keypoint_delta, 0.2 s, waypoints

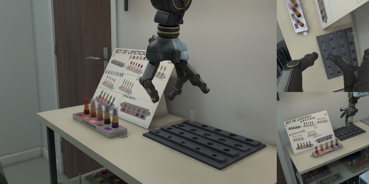R 76 173 783, -3 98 22, 93 -5 35, 30, tips 0 -27 176, 30 125 157, 0 25 178, -30 125 157. Camera 327, 0 21 98, 100 0 0

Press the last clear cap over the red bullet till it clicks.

R525516498517496525514496497t500500500i500500500m500500500r500501499
